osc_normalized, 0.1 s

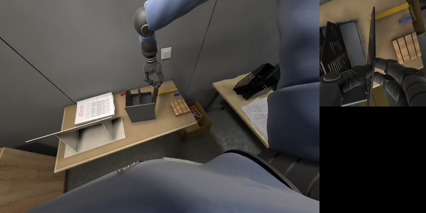R 654 -24 1214, 0 -8 -100, -20 -98 8, 0, tips 0 -10 175, 15 10 177, -15 9 177. Base. Head -5 56. Camera 129 -11 1730, 55 -5 -83, -9 -100 0

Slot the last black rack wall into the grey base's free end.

[0.008, 0.053, -0.008, 0.001, 0.026, 0.113, 1.00, 0.000, 0.000, 0.000, 0.000, 0.000, 0.000, 0.000, 0.000, 0.000, 0.000, 0.000, 0.000, 0.000, 0.000]
